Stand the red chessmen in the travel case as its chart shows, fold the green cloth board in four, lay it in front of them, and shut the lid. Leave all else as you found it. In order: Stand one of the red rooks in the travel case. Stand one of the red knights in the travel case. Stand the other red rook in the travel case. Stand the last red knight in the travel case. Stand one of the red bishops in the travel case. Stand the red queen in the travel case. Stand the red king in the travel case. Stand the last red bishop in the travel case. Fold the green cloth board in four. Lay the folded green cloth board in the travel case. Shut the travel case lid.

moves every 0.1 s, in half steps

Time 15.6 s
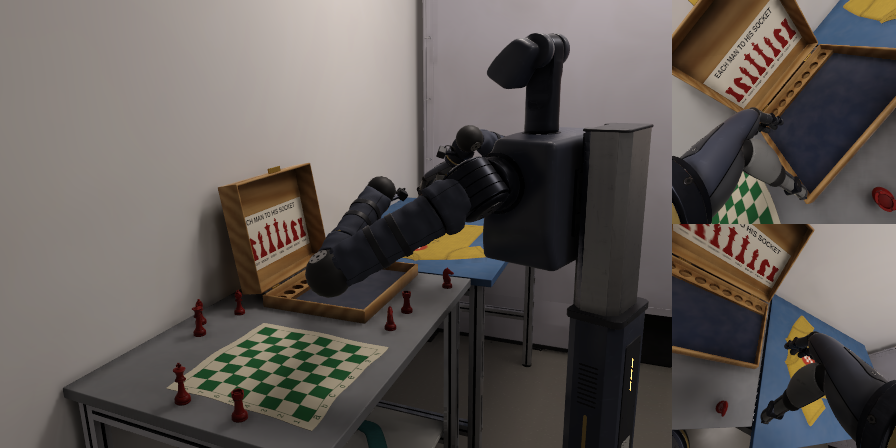C514 R570594666500600500431500572096t515488623i521606624m504603626r487605622l472604602e652568692 L509617615500600500569500428096t515512623i521394624m504394625r487393622l472396602e493596528

Ri495500500m502442464r502439474l505451500
Rm502457455r502445453l507438474
Ri498500500m502481466r504471452l505457454
Rr502495472l503486462
Rm500498493r500499489l501500481
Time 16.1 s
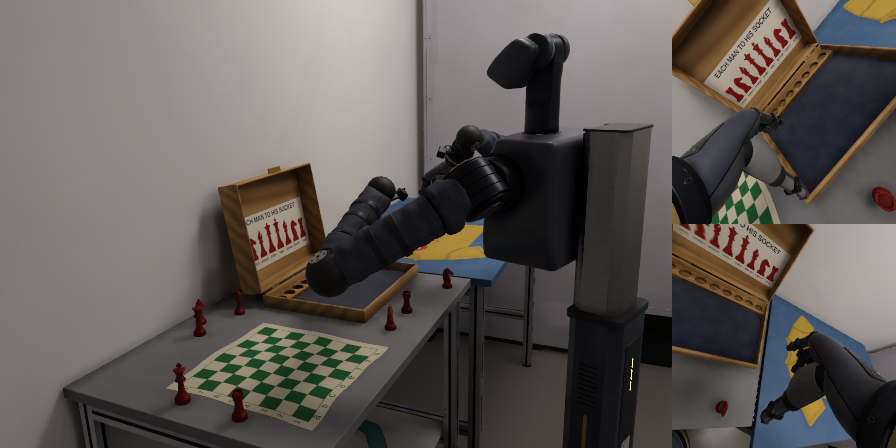C514 R570594666500600500431500572072t515488623i516605624m506544579r490540571l478538567e652568692 L509617615500600500569500428096t515512623i521394624m504394625r487393622l472396602e493596528

Rr500500495l501501493
R493504498t500507501i500493501m500500497 L492500497
R476512492t500512501i500489501 L474498491
R454522485t500513501i500487501 L450498486
R430534479t500513500i500487500 L422496478
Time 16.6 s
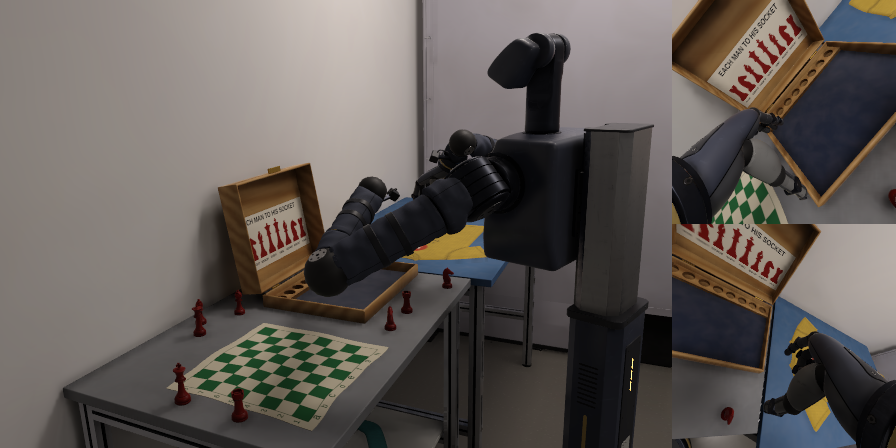C514 R565597665500600500431500572055t515499624i515594625m506543574r490540566l479539560e646570692 L504617613500600500569500428096t515512623i521394624m504394625r487393622l472396602e492594523

R414542475t500513500i500486500 L405496472
R407544471t500513500i500487500 L400496472
R410544465t500513500i500487500 L405494472
R413546460t500511500i500495500e414520472 L416494475
R419546451i500495500e417520467 L432496480
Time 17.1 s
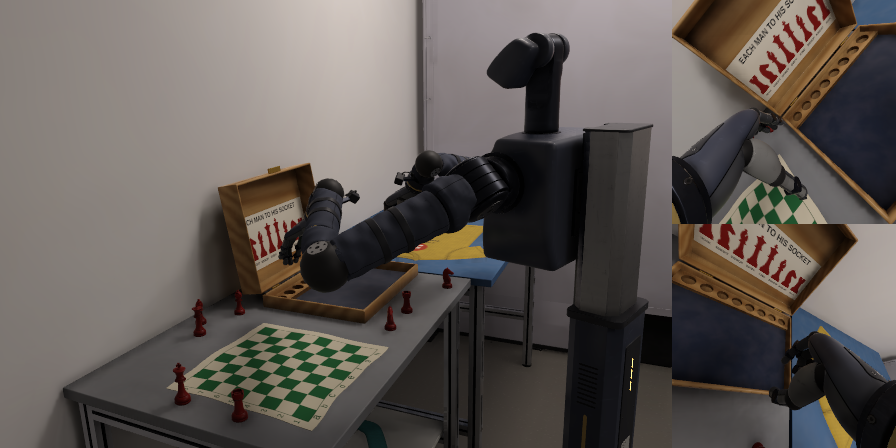C514 R538610655501600500431501572025t515520624i516575625m506543574r490540566l479539560e621576686 L476615605500600500569500428096t515512623i521394624m504394625r487393622l472396602e492586509

R429544438t500501500i500497500e416520460 L451498487
R448538423501498501500t500498500i499500500 L471498491
R473530409503492503500t500505499i500494499m500500499r500500499l500500499 L488498495
R503520401502490506500t500502500i500498500m500501500r499500500l500499500
R528508400502488506500t500505499i500495499r500500499l500500499e466516471
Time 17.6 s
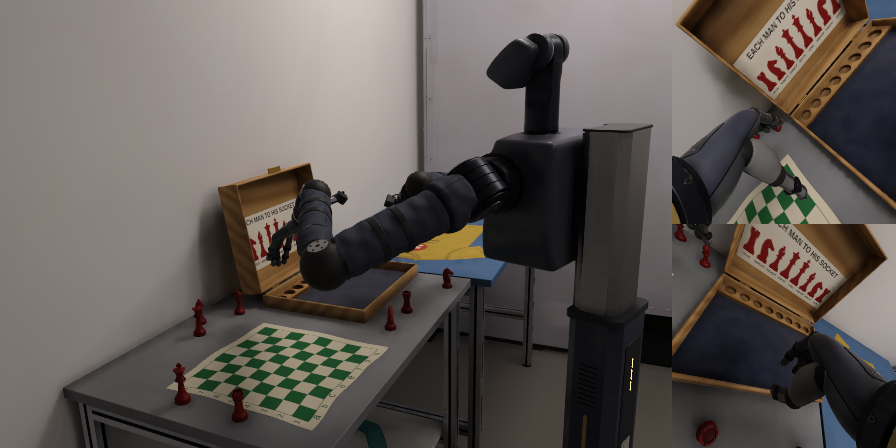C514 R530619631498600501427498568019t515523624i516571625m506544574r490540566l479539559e603583675 L471615603500600500569500428096t515512623i521394624m504394625r487393622l472396602e492584506

R542504403503488503500t500499500i500501500m500500501r500500501l500500501e464490478
R545508406503490503500e457472479
R540522419501490501500e460476476
R530542441500492500500e477502480
R519552467500496500500l500500499
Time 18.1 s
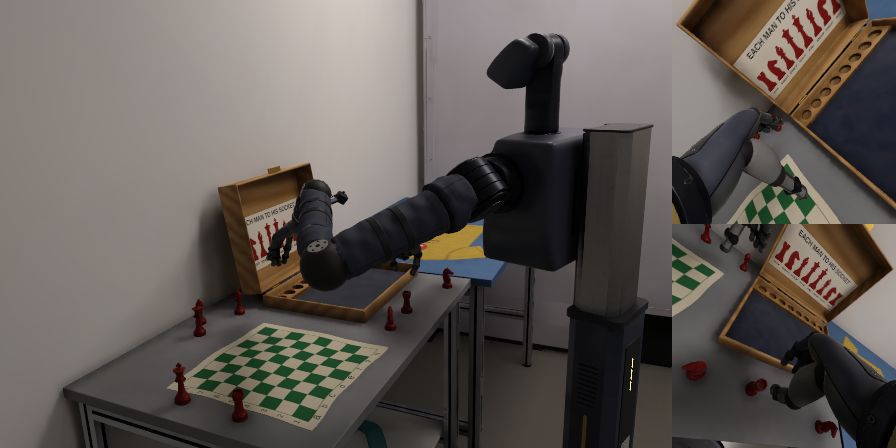C514 R541625610496600503421495561020t515522624i516571625m506543575r490540566l478539560e594580669 L471615603500600500569500428096t515512623i521394624m504394625r487393622l472396602e492584507

R508546488
R501530499
hold
R500502500
hold
hold
